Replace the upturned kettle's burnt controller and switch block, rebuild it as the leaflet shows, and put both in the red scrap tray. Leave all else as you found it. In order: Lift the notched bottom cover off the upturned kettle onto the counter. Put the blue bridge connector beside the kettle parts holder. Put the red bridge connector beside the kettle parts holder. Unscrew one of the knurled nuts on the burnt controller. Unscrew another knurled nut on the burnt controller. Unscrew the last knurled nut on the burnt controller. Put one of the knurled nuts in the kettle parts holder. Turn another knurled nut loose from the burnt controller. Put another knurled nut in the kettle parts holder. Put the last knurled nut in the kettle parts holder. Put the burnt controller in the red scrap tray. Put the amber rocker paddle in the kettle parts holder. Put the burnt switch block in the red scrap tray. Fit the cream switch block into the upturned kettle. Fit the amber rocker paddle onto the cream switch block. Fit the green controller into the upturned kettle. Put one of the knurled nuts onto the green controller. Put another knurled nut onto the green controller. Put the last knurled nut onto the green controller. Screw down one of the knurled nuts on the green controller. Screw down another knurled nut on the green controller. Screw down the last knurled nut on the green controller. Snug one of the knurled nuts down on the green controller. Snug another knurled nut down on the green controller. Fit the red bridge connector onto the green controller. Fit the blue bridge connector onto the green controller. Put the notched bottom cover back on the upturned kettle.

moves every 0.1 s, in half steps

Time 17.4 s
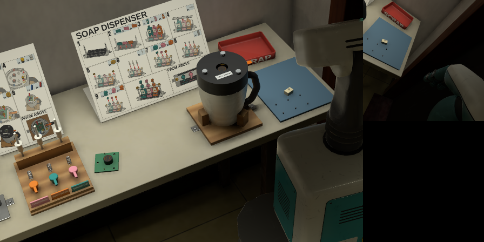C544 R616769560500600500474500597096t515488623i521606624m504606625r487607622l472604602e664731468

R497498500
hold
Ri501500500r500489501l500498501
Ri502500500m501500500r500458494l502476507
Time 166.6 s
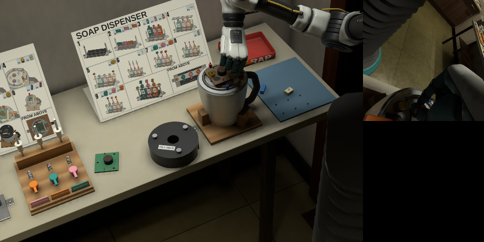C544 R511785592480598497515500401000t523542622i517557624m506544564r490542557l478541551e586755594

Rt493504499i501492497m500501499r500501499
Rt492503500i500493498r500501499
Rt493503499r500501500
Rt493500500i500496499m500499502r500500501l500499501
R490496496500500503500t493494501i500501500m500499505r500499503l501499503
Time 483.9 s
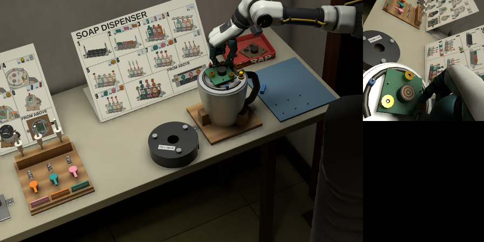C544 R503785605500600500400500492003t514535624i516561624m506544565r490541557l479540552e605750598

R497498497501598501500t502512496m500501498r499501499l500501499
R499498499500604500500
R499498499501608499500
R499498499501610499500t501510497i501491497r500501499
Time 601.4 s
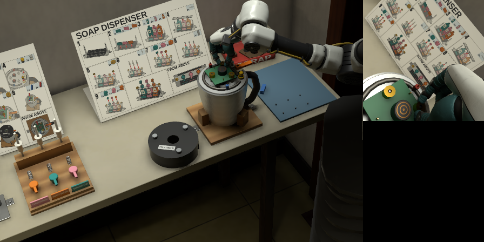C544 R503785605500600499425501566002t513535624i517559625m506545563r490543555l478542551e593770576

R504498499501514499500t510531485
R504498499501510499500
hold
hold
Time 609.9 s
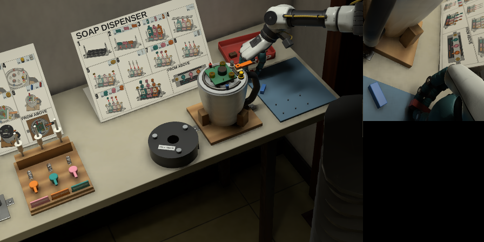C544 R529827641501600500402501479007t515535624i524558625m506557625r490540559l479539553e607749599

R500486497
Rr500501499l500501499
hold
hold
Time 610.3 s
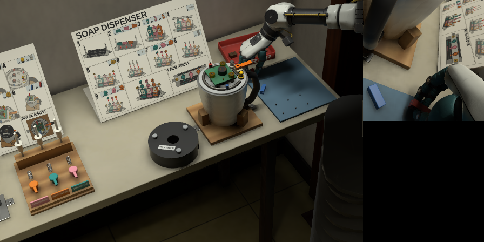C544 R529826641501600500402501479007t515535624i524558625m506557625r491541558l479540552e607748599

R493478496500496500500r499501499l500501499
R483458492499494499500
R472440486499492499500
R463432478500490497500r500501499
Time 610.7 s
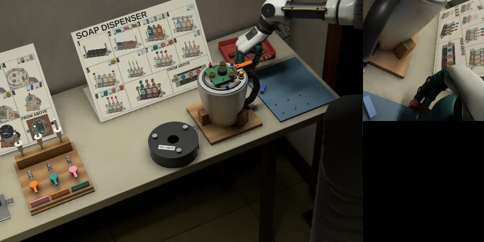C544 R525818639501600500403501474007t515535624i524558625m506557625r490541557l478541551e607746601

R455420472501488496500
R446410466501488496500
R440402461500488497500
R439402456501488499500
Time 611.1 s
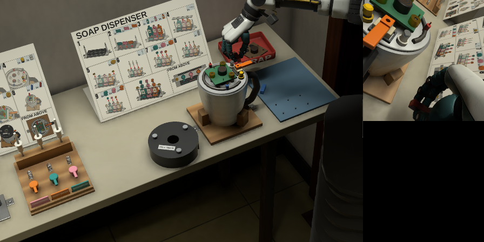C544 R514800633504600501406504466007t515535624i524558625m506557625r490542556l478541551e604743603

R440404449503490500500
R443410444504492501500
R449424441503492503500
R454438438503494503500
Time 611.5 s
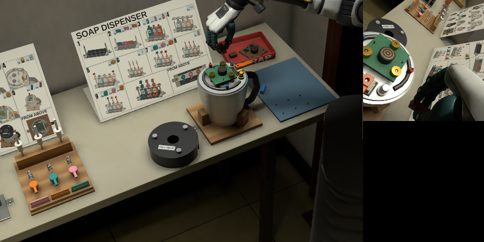C544 R502784622502600504408504461007t515535624i524558625m506557625r490542556l478541551e597744603

R461460434500494503500
R469476435497496503500
R477492441494496503500
R483502449
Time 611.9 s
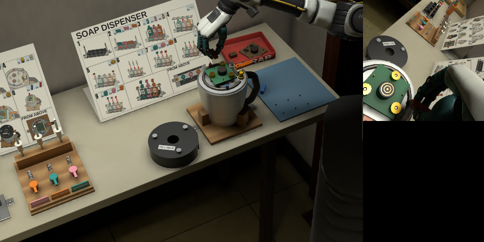C544 R496780610501600502409501458007t515535624i524558625m506557625r490542556l478541551e591749598

R487510462497498500500
R491514475497500500500
R497510486
hold
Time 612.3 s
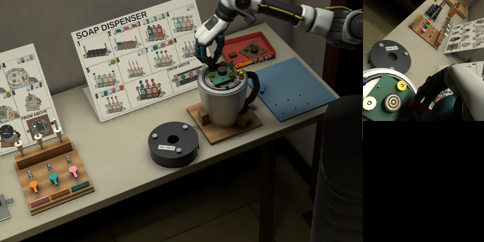C544 R495783605501600500409501458007t515535624i524558625m506557625r490542556l478541551e589754594

R501498499
hold
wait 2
R501496496500496500500
R501498496500494500500
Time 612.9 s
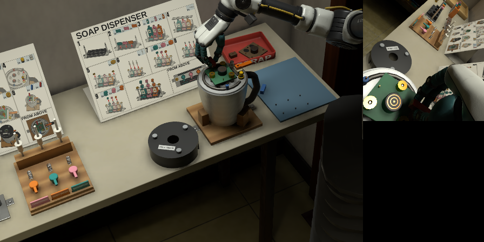C544 R495783605501600500410501457007t515535624i524558625m506557625r490542556l478541551e589754594

R501500496
R500504497500498500500
R500506497
R500504497
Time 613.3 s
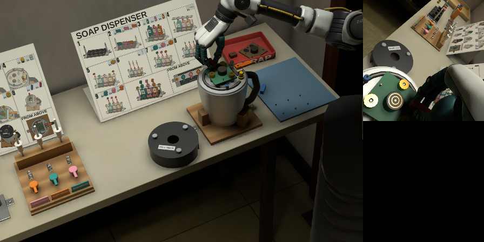C544 R495784605501600500411501455007t515535624i524558625m506557625r490542556l478541551e588754594

R501504496
hold
R501500499
hold
hold
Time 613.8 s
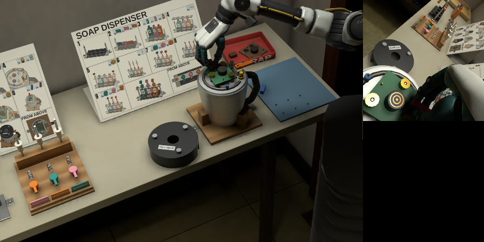C544 R495785605501600500411501455007t515535624i524558625m506557625r490542556l478541551e589754594

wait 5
R501502499t502515495i498492497m500491495r500501499
R501504499
R501508496
R501510496
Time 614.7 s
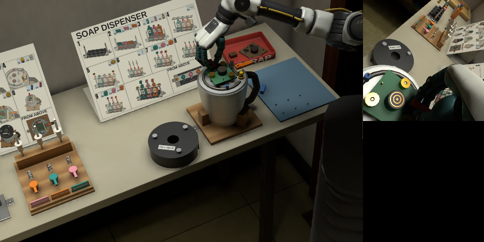C544 R495785605500600500411500455007t515535624i524557625m507557624r490543556l478541551e589755594

hold
R501508499m499493497
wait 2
R501504499
R501498499
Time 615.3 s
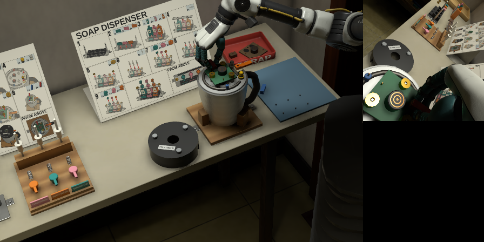C544 R495785605500600500411500455007t515535624i524557625m507557625r490543556l478541551e589755593

R501496499
R500494497
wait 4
R500494497
R501492496
hold
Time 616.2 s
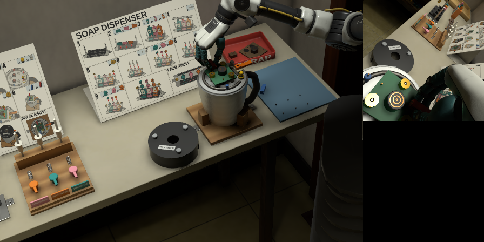C544 R495785605501600500411501455007t515535624i524557625m507557625r490543556l478541551e589755594

hold
R500496497
R500500497
R501504496
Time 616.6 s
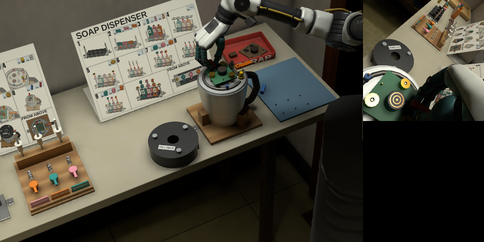C544 R495785605500600500411500455007t515535624i524557625m507557625r490543556l478541551e589755593

R501506496t502517494i499493498
R501502499
R501498499t502513496i499495499m499494498
Rt501504499i499498499m500498499
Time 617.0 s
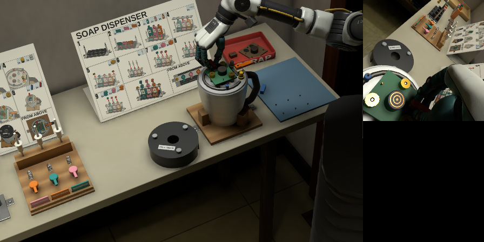C544 R495785605500600500411500455007t515535624i524557625m507557625r490543556l478541551e589755594

R500498497t500499500i500501500m500501500
Rt500497500i500503500m500503500
Rt500495500i500505500m500505500
Rt500494500i500507500m500507500r500499504l500500503
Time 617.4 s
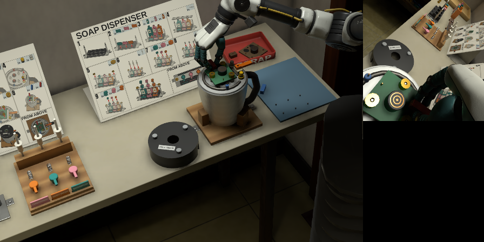C544 R495785605501600500411501455015t515531624i523560625m507561625r490543556l478541551e588755593

Rt500496500i500508500l500499503
Ri500507500m499503500r500498507l501498506
Ri500505500r500499504l500499504
Rl500500503
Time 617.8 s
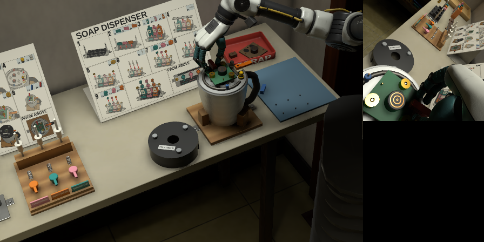C544 R495785605501600500411501455024t515528624i523568625m506565625r490541562l478540557e588755593

Ri500502501r500500502l500500502
R501498499i500501501r500499503
Rr500500502
Rt500501500i501500501r500500502l500500501
hold
Ri500499500
R501490499i500499500
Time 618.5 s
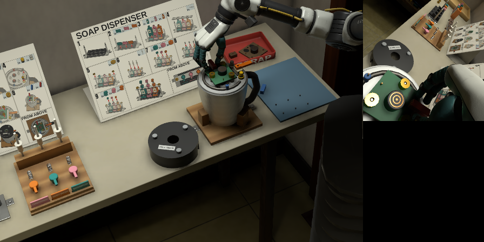C544 R495785605500600500411500455023t515529624i524568626m506565625r490540566l478540559e589754594

R503472503501504499500i500498500l501499501
R509460520503516500500
R520468545504532499500
R534494565506546497500
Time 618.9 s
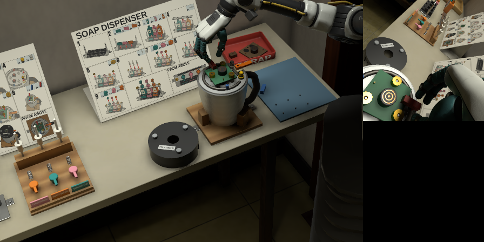C544 R497780610501600502406502466022t515529624i524566626m506565625r490540566l479539560e592750598

R550524572504554496500
R563554565504556496500
R570574549503552497500
R574586534501544499500
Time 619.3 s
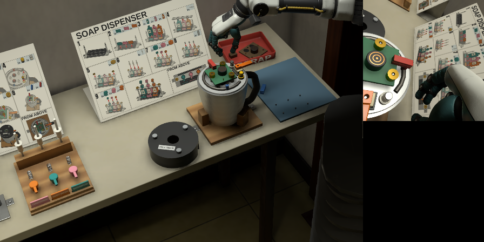C544 R508790624505600503400505503022t515529624i524566626m506565625r490540566l479539560e608742603

R574588522501534499500
R572586512500526500500
R566578504500522503500
R562570500500516503500
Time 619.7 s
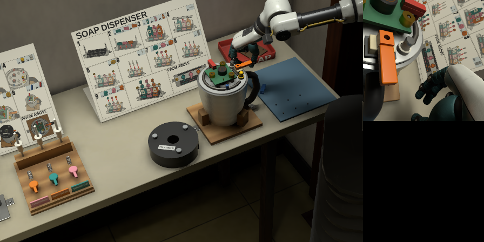C544 R523807627505600501403504523022t515529624i524566626m506565625r490540566l479539560e620738603

R555562493499512504500
R548554488499508504500
R541544487499506504500
R531536491500504503500
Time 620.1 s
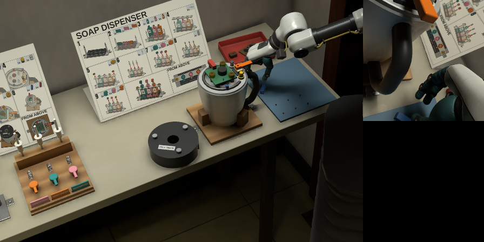C544 R533819626502600500404502529022t515529624i524566626m506565625r490540566l479539560e628740599

R521530493499504501500
R510522493
R504510496
hold
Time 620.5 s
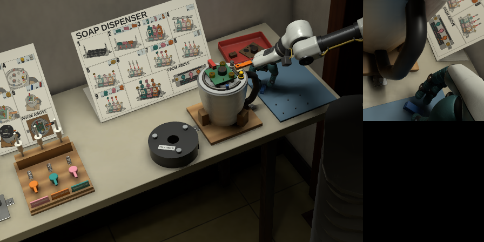C544 R536824625501600499405501531022t515529624i524566626m506565625r490540566l479539560e630744596

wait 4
R497496497
hold
hold
hold
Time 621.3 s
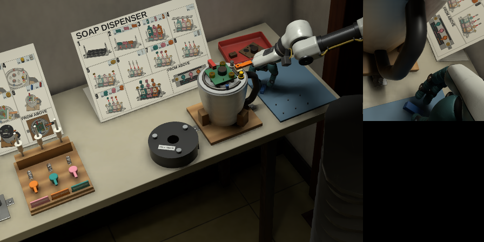C544 R536824625501600500405501531022t515529624i524566626m506565625r490540566l479539560e630744596

R499510499501498501500
R496522499
R496526499
R499520499
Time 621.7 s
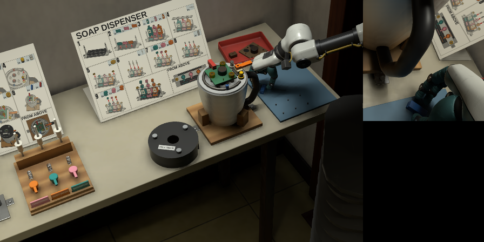C544 R536828625501600500405501530022t515529624i524566626m506565625r490540566l479539560e629749593

R500512497
R499506499t500504500i500493499m500496500
R499500499
Rt500504500m500496500
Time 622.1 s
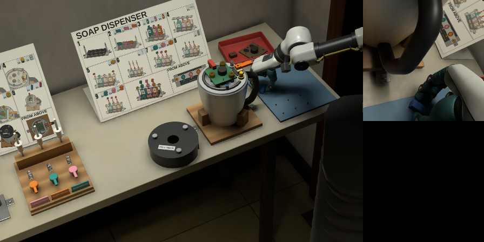C544 R535830625500600500405500530015t515531624i524561625m506562625r490540566l479539560e628751591

Rt500504500i500495500m500496500
Rt500504500m500496500
Rt500504500i500496500m500496500
Rt500499500i499500500m500495500
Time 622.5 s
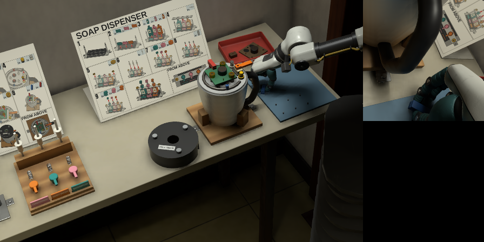C544 R536830625501600500405500530010t515533625i524557626m506559625r490540566l479539560e628751591

Rt500506498i499497499m500498499l500500499
Rt501513496i498494498m500496498r500500497l500500498
Rt501520493i498492497m500495496l501500497
Rt501518494r500500497
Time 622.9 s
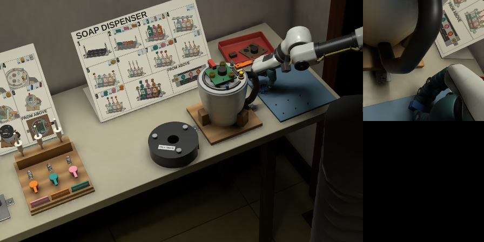C544 R536830625501600500405501530008t515534624i524557625m506558625r490540564l479539558e628751591

R499496499i499491496m499493496r500500497l501501497
R499492499i499491497m499492497r500500497
R499486499l500500498
R499482496t502517494r500500497l500500498
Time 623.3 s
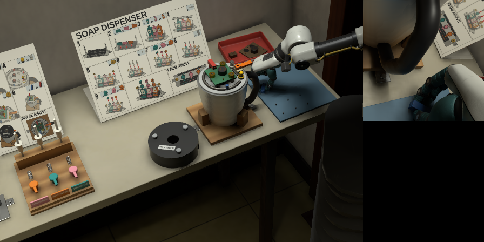C544 R536829625501600500405501530007t515535624i524556625m506558625r491540561l479540555e628750592

R500482497
R500482497r500501497l500501498
hold
R497492497
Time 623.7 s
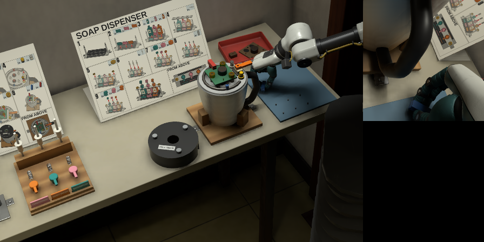C544 R536826625500600500405500530007t515535624i524556625m506558625r491541558l479540553e629747594

R499496499t503517494r499501499l500501499
hold
hold
R494478500500498494500r500501499l500501499
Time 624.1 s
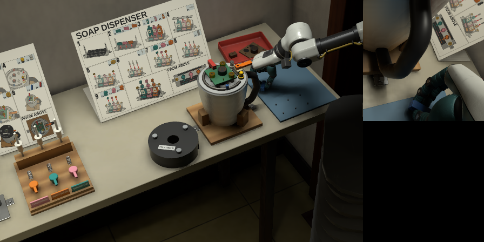C544 R536826625500600500405500530007t515535624i524556626m506558625r490542557l478541552e629747594

R486456503501494490500
R477436503504492484500
R473426502506490480500
R465408496508486477500
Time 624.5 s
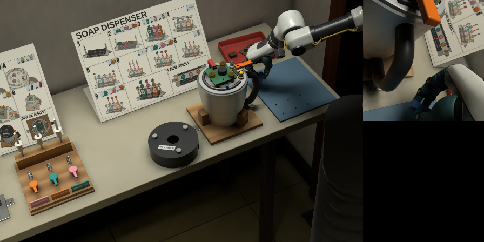C544 R532815626510599503404509526007t515535624i524556626m506558625r490542556l478542551e625738602

R460398489510482476500
R457388480510478479500
R456386473510474484500
R453388462508470491500
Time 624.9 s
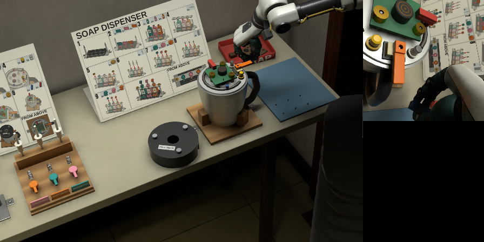C544 R525794623523597512403521512007t515535624i524556626m506558625r490542556l478542551e617729608

R453398448506468497500
R452422430497468506500
R450448414490468510500
R454476410485470513500
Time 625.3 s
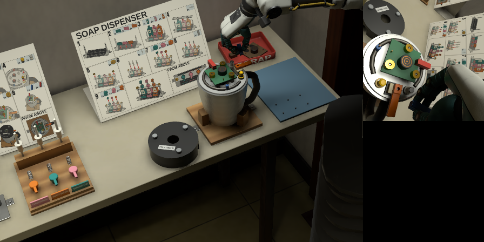C544 R515778610517597516402519490007t515535624i524556626m506558625r490542556l478542551e609736606

R459494411483474514500
R466506421482478513500
R470510431483482511500
R476512442486486511500
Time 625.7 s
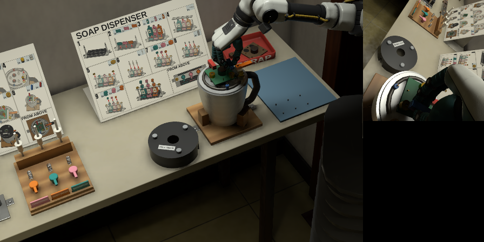C544 R507778594506600507404508473007t515535624i524556626m506558625r490542556l478542551e603750598

R481514451489490509500
R486516463492492506500
R490516476494496503500
R496510487497498503500
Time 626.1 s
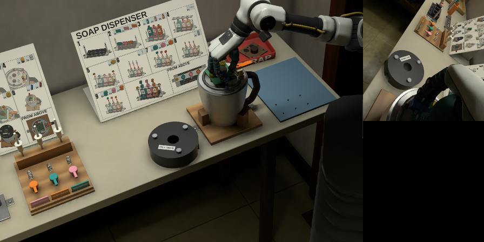C544 R504782586502600500406502467007t515535624i524556626m506558625r490542556l478542551e601758592

hold
hold
hold
R500500497500498500500
